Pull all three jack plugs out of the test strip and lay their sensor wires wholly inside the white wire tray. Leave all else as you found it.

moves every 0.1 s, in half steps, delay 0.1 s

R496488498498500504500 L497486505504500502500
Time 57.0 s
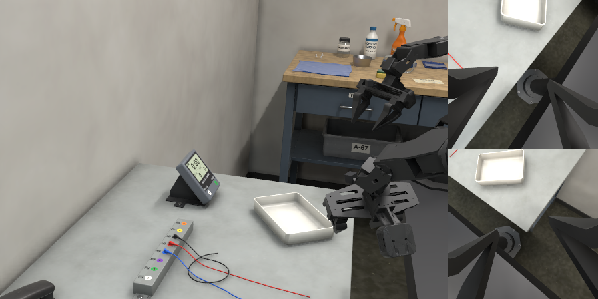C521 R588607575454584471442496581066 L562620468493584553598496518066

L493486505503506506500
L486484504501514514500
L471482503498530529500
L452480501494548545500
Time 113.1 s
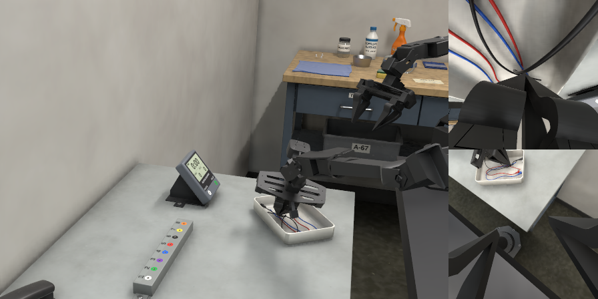C521 R588606575454584471442496581066 L536645534482581556404474506000

hold
hold
hold
hold
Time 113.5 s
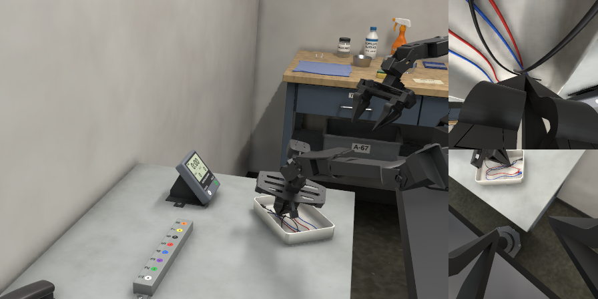C521 R588606575454584471442496581066 L536645534482581556404474506000

hold
hold
hold
hold
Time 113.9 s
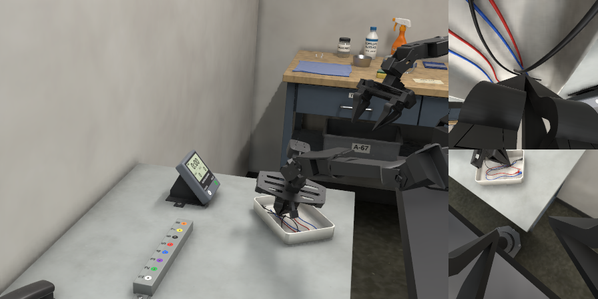C521 R588606575454584471442496581066 L536645534482581556404474506000

hold
hold
hold
hold
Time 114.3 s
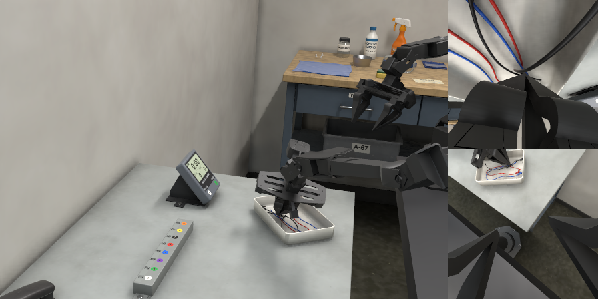C521 R588606575454584471442496581066 L536645534482581556404474506000

hold
L499474511
L499464511
L499452511506500501510
L498428508504502500506
L496406503504504497511
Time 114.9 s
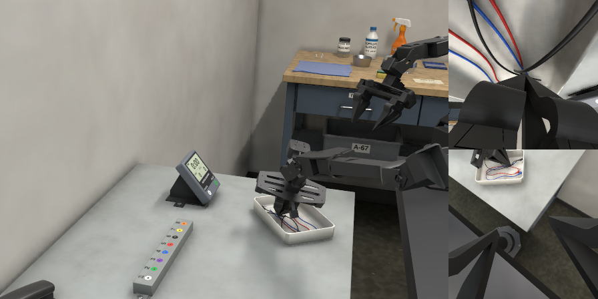C521 R588606575454584471442496581066 L536645534482581556404474506000

L494392494499510488500
L490384485496516482509
L486386475494520477500
L487404466494522474504
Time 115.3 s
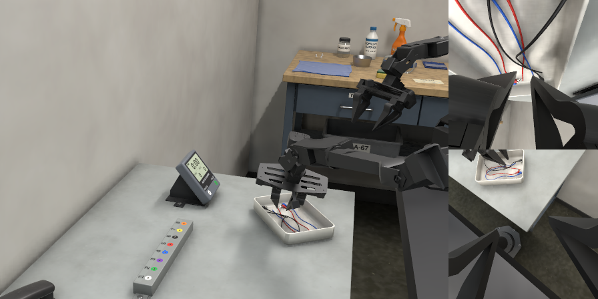C521 R588606575454584471442496581066 L538639533491585552403482513020

L499434456493520476500
L509460450494516481500
L513472455498512487500
L514470462503506495500
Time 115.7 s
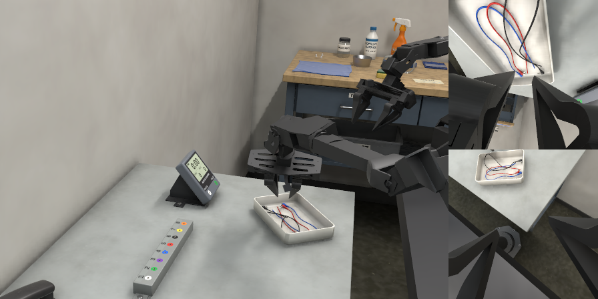C521 R588606575454584471442496581066 L537631527507588547403495523024

L506456476
hold
hold
hold
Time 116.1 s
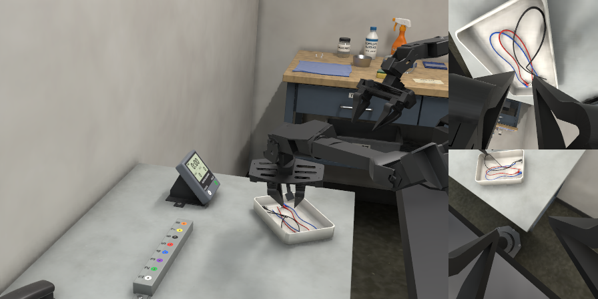C521 R588606575454584471442496581066 L539634520514589543404502527024

L492464502509506505500
L492480502509512505500
L490496502507514504500
L488514501505512503500
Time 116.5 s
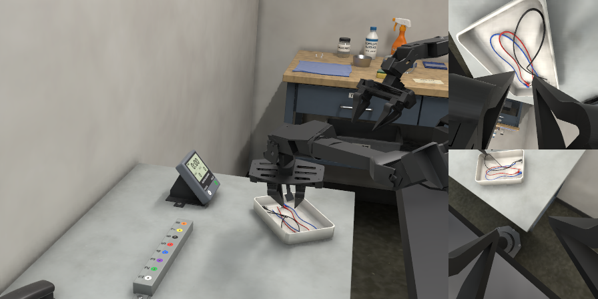C521 R588606575454584471442496581066 L540634520514589543404501530024

L490524502
L491520504
L494510503
L494504503
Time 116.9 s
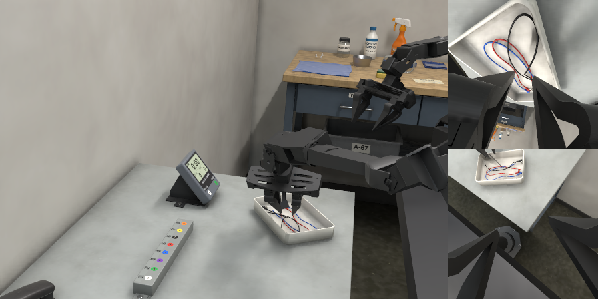C521 R588606575454584471442496581066 L539639520516589543406500535024

hold
hold
hold
L495486502504500502476
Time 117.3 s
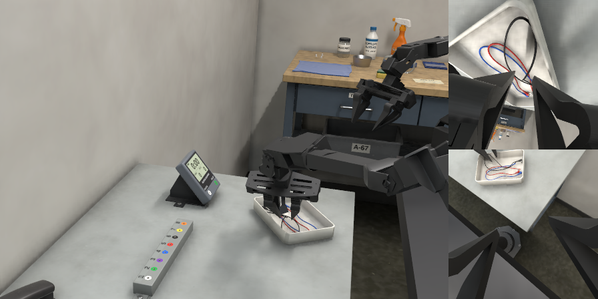C521 R588606575454584471442496581066 L539641520516589543406500535024

hold
hold
hold
hold
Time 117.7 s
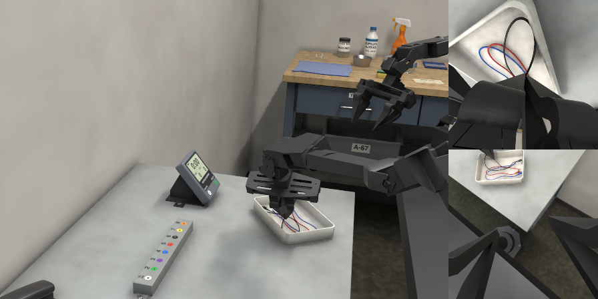C521 R588606575454584471442496581066 L539642520516589543406500535000

hold
L494486506502496508500
L494488511500490516500
L497488514498482524500
L504482522496478532500
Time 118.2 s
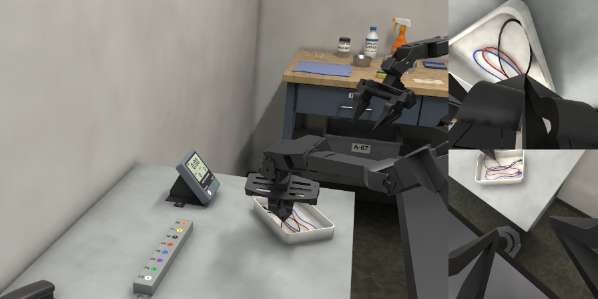C521 R588606575454584471442496581066 L537644520512590542405498531000

L508472527498476538500
L506460531499476540500
L505464528499478540500
L502468526499478540500
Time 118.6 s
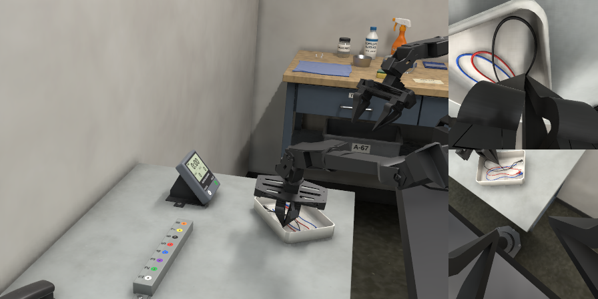C521 R588606575454584471442496581066 L538647522490593536403483517000

L499476522498480538500
L498482517498482533500
L497484514500488525500
hold
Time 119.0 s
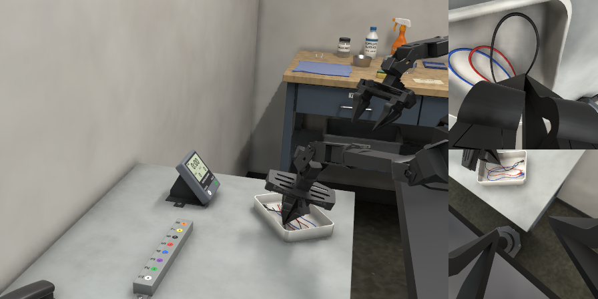C521 R588606575454584471442496581066 L538646524470590531406466507000

hold
hold
L497486505
hold
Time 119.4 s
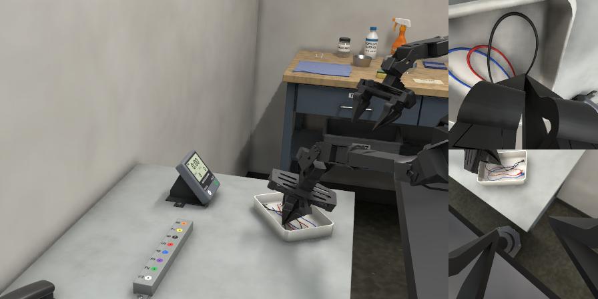C521 R588606575454584471442496581066 L538646525465589530408462506000

L497486505504500502518
hold
hold
hold
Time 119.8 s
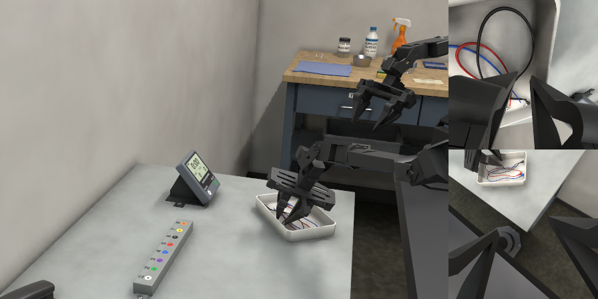C521 R588606575454584471442496581066 L537645525464588531408461505018

L505486503
L507474499
L508452493
L512420486
L515386481506496497507
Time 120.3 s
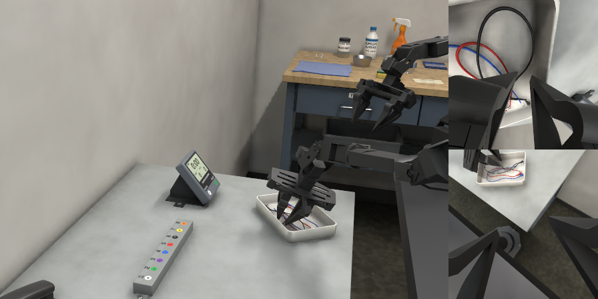C521 R588606575454584471442496581066 L537645524465589529408462506018

L518352480514490494500
L518340475524484490512
L518350471529476484500
L515364467533470481510
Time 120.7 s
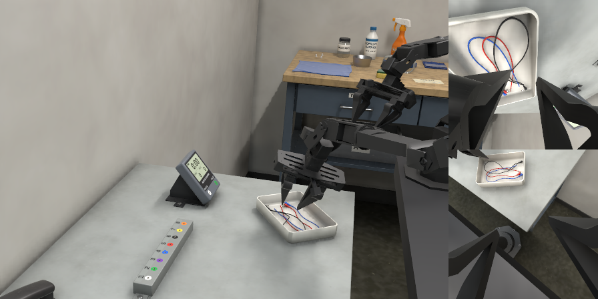C521 R588606575454584471442496581066 L541631520468590530406467500035

L509378466535466478500
L508386468535466478510
L510392469535466478500
L511396472534466479509
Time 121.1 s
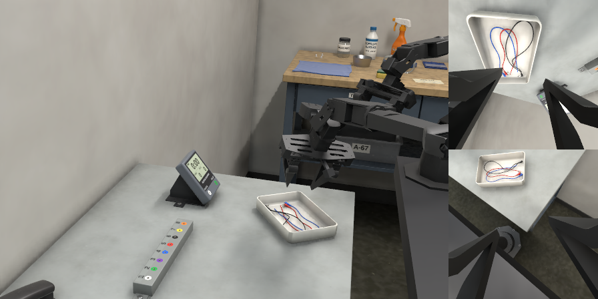C521 R588606575454584471442496581066 L543618515474589538404481479055

L511402472532468479500
L509412475529474484500
L507424479524480488500
L504438484
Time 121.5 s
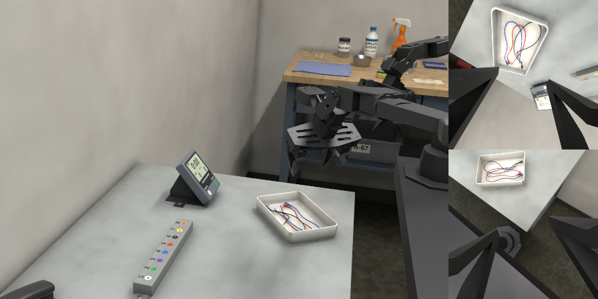C521 R588606575454584471442496581066 L545609511477587545408495462064

L500450491513492498500
hold
L497460496
hold
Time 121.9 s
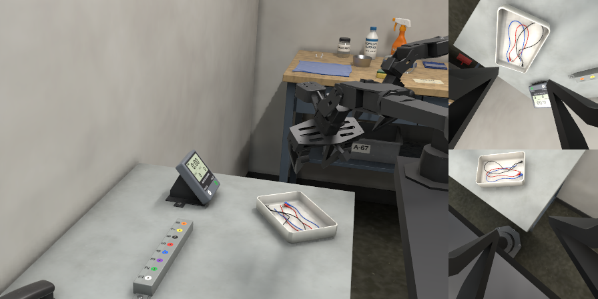C521 R588606575454584471442496581066 L546607510478586546409499459064

hold
hold
hold
hold
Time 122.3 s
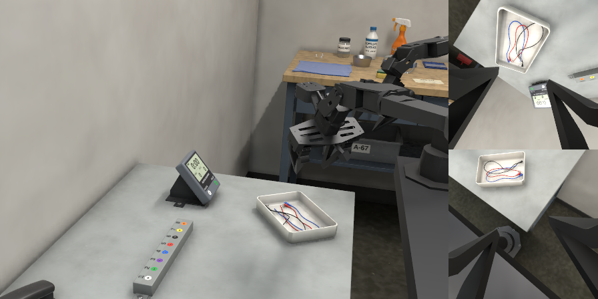C521 R588606575454584471442496581066 L546607510478586546409499459064

hold
hold
hold
hold
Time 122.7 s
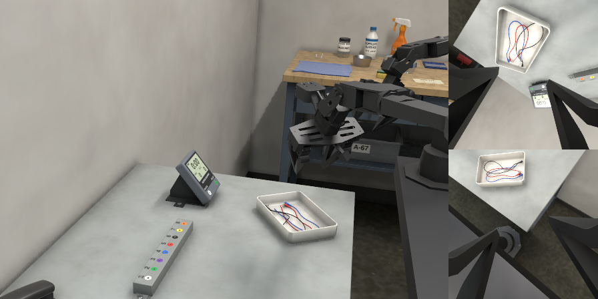C521 R588606575454584471442496581066 L546607510478586546409499459064

done
